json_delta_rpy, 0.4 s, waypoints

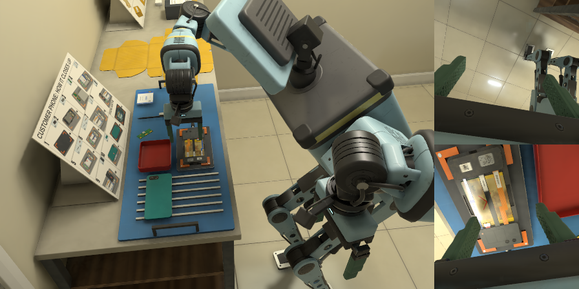R 447 -154 881, 1 0 -100, 98 -18 1, 80. L 279 425 1067, 0 0 -100, 0 -100 0, 110. Base. Camera 557 736 1662, -17 -72 -68, -96 27 -4

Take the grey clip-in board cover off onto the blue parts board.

{"right": {"position": {"x": -30.5, "y": -44.8, "z": -2.4}, "rotation": {"roll": 0.2, "pitch": 0.6, "yaw": 0.1}}, "left": {"position": {"x": -0.1, "y": 0.1, "z": -0.1}, "rotation": {"roll": 0.1, "pitch": 0.0, "yaw": 0.0}}, "base": {"forward": 0.0, "left": -0.2, "turn_left": 0.0}}
